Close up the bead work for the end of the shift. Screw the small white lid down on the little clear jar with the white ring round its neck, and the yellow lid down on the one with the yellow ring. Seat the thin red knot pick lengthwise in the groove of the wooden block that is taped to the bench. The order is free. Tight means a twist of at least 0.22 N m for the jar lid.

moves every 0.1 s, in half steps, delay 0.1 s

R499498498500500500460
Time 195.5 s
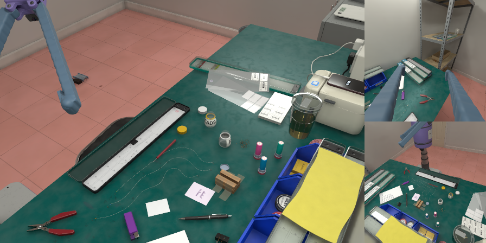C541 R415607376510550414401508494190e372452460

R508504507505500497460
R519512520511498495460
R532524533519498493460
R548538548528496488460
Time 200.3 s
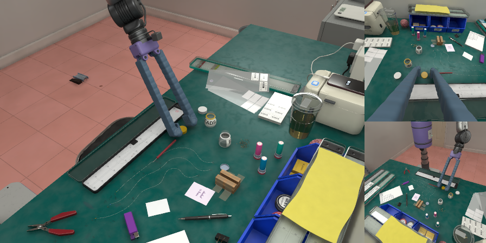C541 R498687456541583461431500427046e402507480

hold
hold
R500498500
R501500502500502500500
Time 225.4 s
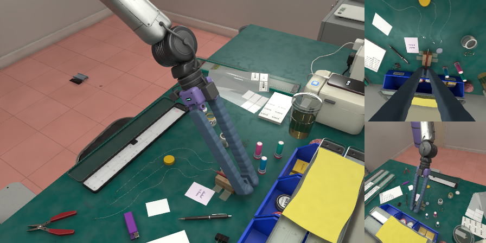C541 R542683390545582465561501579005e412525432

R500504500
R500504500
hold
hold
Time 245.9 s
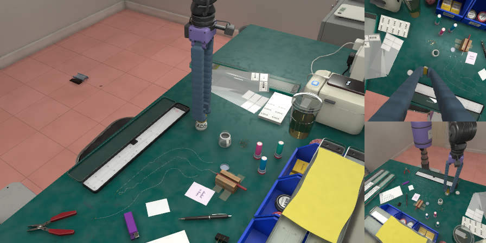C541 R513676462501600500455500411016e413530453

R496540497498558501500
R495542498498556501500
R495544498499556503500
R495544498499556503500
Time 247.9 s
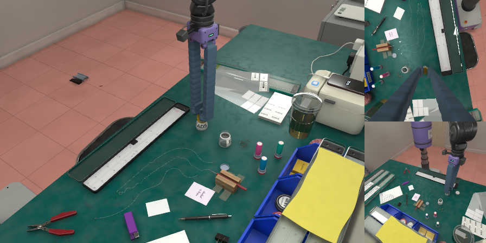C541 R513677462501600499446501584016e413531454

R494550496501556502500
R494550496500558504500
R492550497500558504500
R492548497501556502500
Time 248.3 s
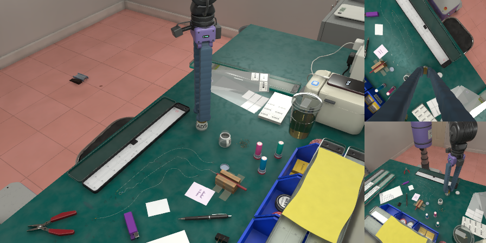C541 R513677462501600499485501599016e413532454

R492550497501556502500
R492550497501556502500
R492550497501556502500
R492550497501556502500
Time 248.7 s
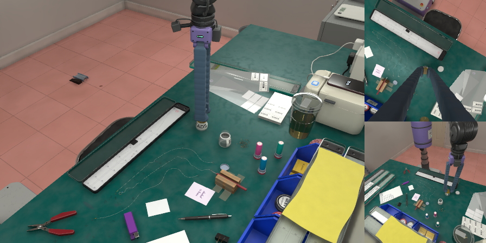C541 R513677462501600499527501596016e413532454

R492550497501556502500
R492552497501556502500
R492552497503556501500
R492552497503556501500
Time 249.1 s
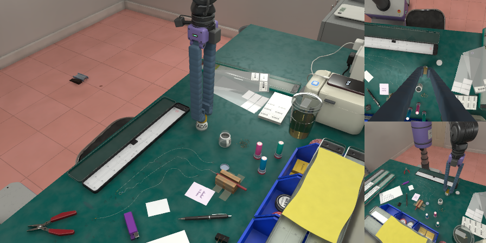C541 R513677462501600499560501580016e413532454

R490552498501556502500
R490552498501556502500
R492552497501556502500
R490552498503556501500
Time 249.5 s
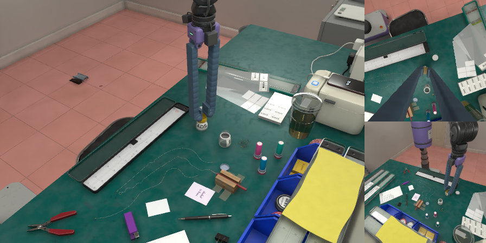C541 R513677462500600499587500549016e413533454

R490552498500554500500
R490552498500554500500
R491552500500554500500
R493552499501554502500
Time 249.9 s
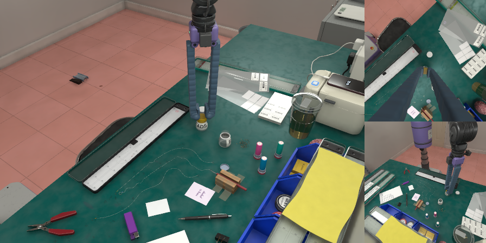C541 R513677462500600499600500510016e413533453

R491552500501554502500
R491554500500554500500
R491552500499554498500
R491552500500552500500
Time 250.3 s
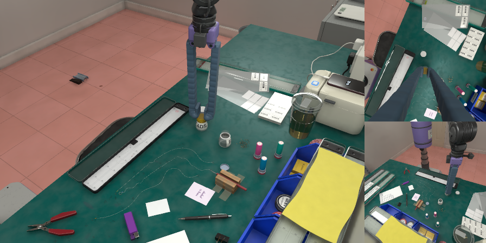C541 R513677462500600500594500466016e413534453

R493552499500540500500
R493552499498528501500
R494552501498522501500
R494550501498520501500
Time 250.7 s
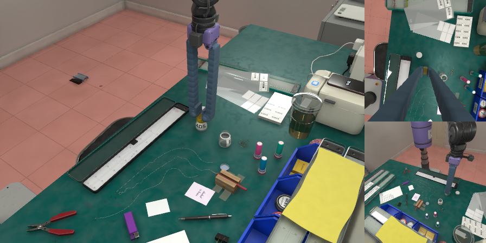C541 R513677462500600500584500445016e413533453

R494550501500520500500
R494552501499520498500
R494552501497514499500
hold
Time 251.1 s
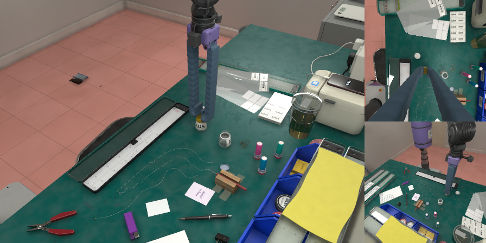C541 R513677462500600500575500434016e413532452

hold
hold
R496550500498512501500
R496550500498532501500
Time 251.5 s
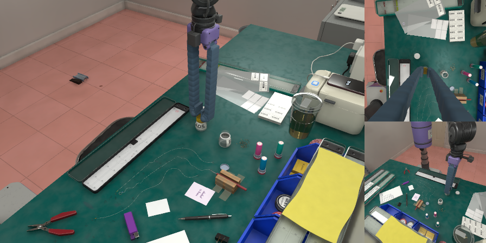C541 R513677462500600500574500433016e413533453

R496550500497544499500
R496550500497548499500
R496550500497544499500
R497550499497532499500
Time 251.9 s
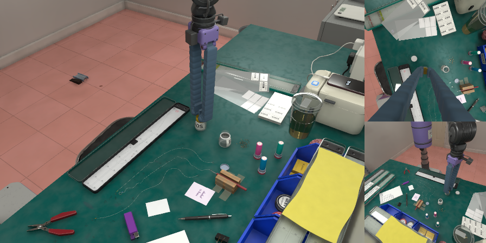C541 R513677462500600500550501413016e413533453

R497550499497522499500
R498550496497518499500
R498548496497518499500
R498548496497520499500
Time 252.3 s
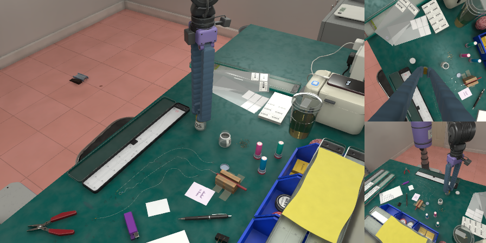C541 R512677462500600501537501407016e413532453

R498548496496516500500
hold
hold
hold
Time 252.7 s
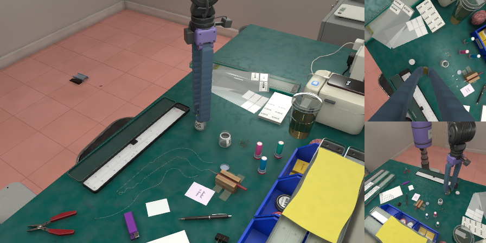C541 R512677462500600501529501404016e413532453

R498526496
R498506496
R499484498
R499466498497498499525
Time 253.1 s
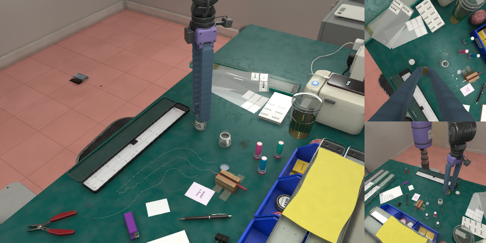C541 R512677462500600501529501404017e413530453

R499468498499490498500
R499486498500476500500
R500498500501452502500
R500500500500432500500
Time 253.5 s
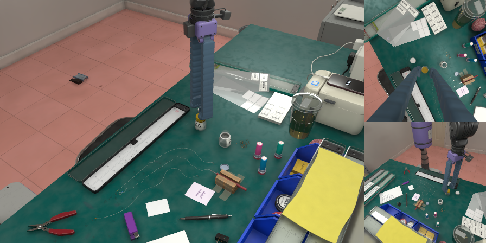C541 R512673462500600500542500409042e412526453

R499496498500422500500
R499494498500420500500
R499498498500418500500
R497498499500420500500
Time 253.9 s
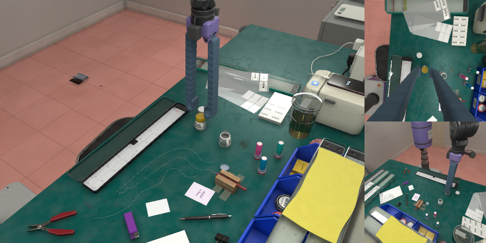C541 R512673462500600500581500441042e412527453

R497496499501420502500
R499498498501420502500
R500500500500422500500
R500496500500436500500
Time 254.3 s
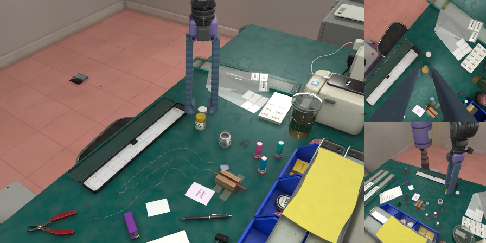C541 R512673462500600500600500499042e412527453

R499496498500462500500
R499498498500484500500
hold
hold
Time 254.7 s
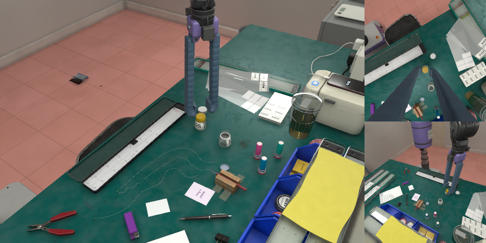C541 R512673462500600499595500531042e412526453

hold
R499498498
R497498499502500499475
R498498501
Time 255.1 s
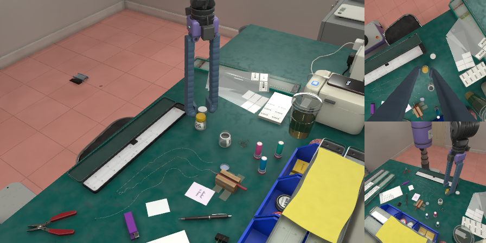C541 R512673462500600499595500531042e412526453

R499502503
R499514503501500502500
R498518501
R499512498
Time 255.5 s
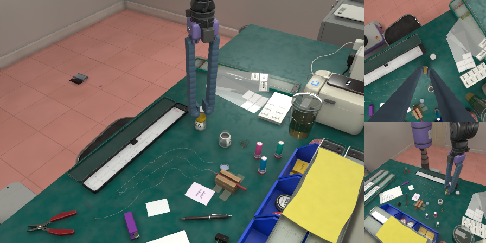C541 R512675463500600500595500531017e413528453

R497504499
R499506498
R499510498
R499510498
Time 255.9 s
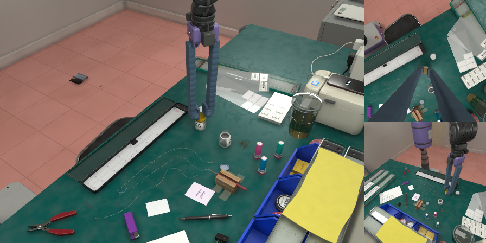C541 R512677463499600500595500531017e413530453

R499510498
hold
R498510501
hold
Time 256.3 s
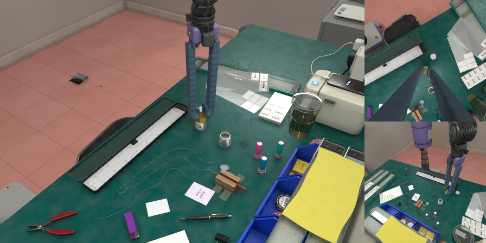C541 R512677463500600500595500531017e413531453

hold
hold
R499514498500512500500
R497520499500532500500
R497524499500548500500
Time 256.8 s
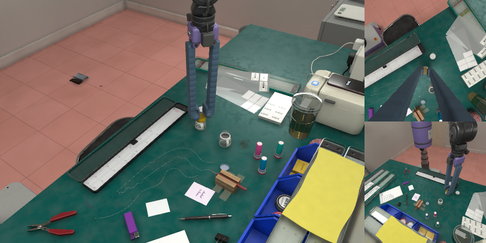C541 R512677463500600500597500525017e413531453

R497530499500552500500
R498536501500554500500
R496542502500554500500
R496544500500548500500
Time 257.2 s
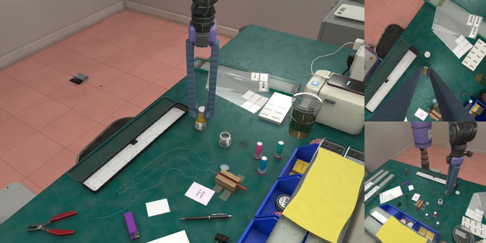C541 R513677462500600500599500487017e413532453

R496546500500534500500
R496548500500524500500
R496548500500520500500
R496548500500520500500
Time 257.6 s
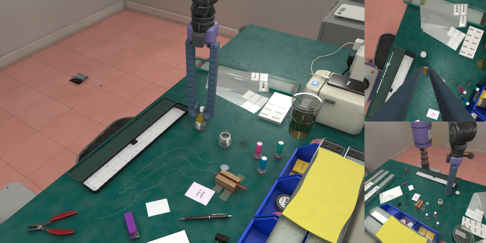C541 R513677463500600500594500465017e413532453

R496550500500522500500
R496548500500522500500
R497548499498520501500
R497550499498520501500
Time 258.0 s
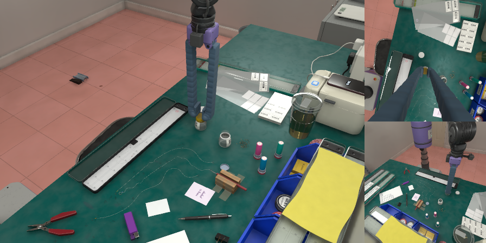C541 R513677463500600501588501453017e413532453

R496550500500522500500
R496548500499522498500
R497548499497520499500
R497548499498516501500
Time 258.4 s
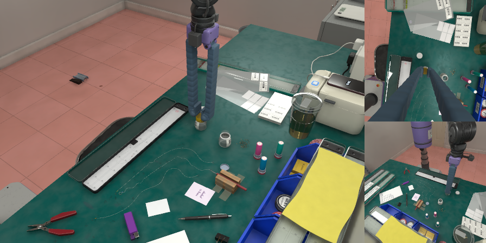C541 R512677463500600501581500442017e413532453

hold
R496548497500506500500
hold
hold
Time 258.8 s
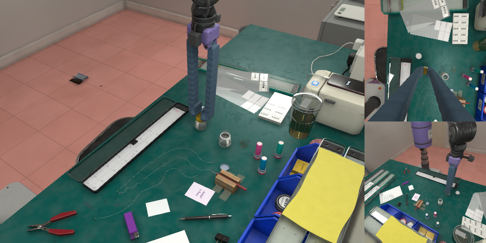C541 R513677463500600501578501438017e413533453

R497548499498514501500
R496550500498534501500
R495550498497548499500
R496548497497554499500
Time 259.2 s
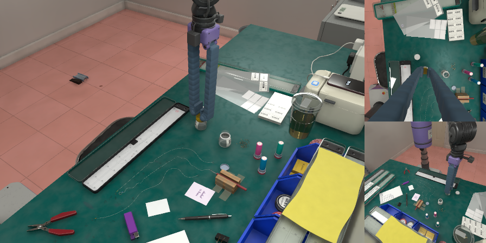C541 R513677463500600501568501426017e413533453

R504504500501492502500
hold
hold
hold
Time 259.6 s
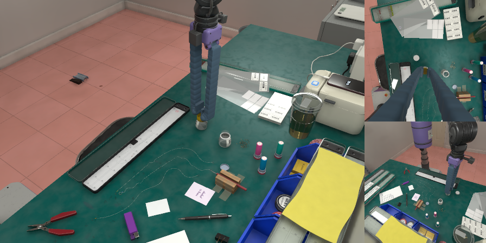C541 R513677463499600502567502426017e414534452

R499506498499500498500
R498502501499498498529
R499490503497496499500
R500480504496488500500
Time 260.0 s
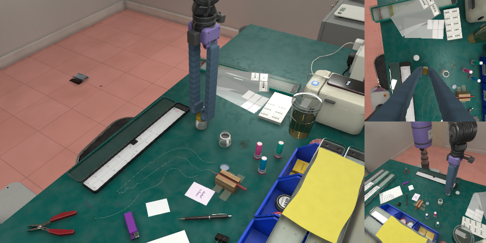C541 R513677463500600501567501426021e413532453

R501476506486462498500
R501484506477438498500
R501494511471426501500
R501496511468424503500
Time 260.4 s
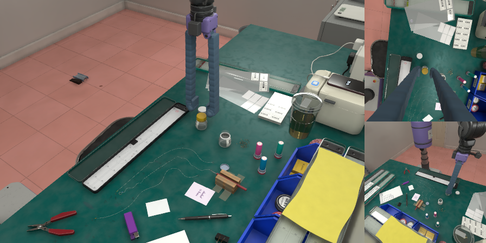C541 R514674465502599489588493453046e412529459

R502494508467422505500
R502494508466422508500
R502498508468424512500
R503496510469426513500
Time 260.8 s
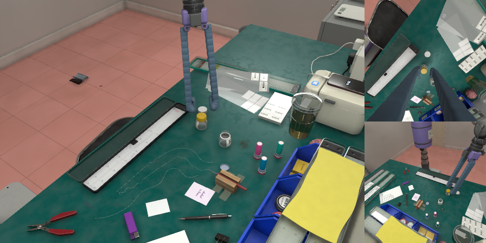C541 R514674466509595471600492505046e409527473

R502496508467426514500
R500496509466426517500
R501496511465426520500
R503498510466428521500
